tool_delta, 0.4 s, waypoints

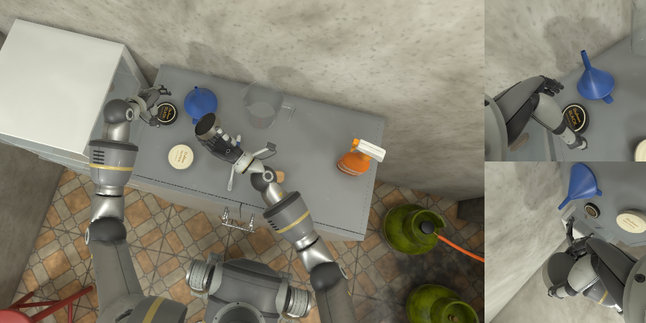R -81 828 292, -53 -75 41, -58 67 46, 63, tips 13 2 105, 18 77 105, 3 79 105, -11 75 102, -23 75 91. L -244 970 399, 21 98 -6, -23 -1 -97, 81, tips 13 15 101, 18 -94 102, 3 -94 102, -11 -94 100, -23 -92 83. Camera 1064, 0 97 23, 100 0 0

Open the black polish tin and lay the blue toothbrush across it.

R500500500500500500485t501533495i499480499m500490500r501495500l500500500 L594540397495544510500t500500500i500499499m500499500r500500500l500500500
